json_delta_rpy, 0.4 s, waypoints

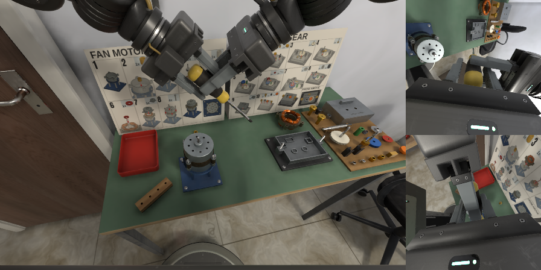R 426 -9 317, 0 71 -71, 100 -1 0, 33. L 427 -15 309, 1 -71 -70, 0 -70 71, 47. Base. Head 0 50. Camera 127 0 510, 64 0 -77, 0 -100 0

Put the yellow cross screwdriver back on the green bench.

{"right": {"position": {"x": 0.1, "y": 0.0, "z": 0.3}, "rotation": {"roll": 0.0, "pitch": -0.1, "yaw": 0.1}, "grip": 0.00}, "left": {"position": {"x": -0.7, "y": 8.1, "z": 8.8}, "rotation": {"roll": 0.0, "pitch": 0.0, "yaw": 0.1}, "grip": 0.45}}
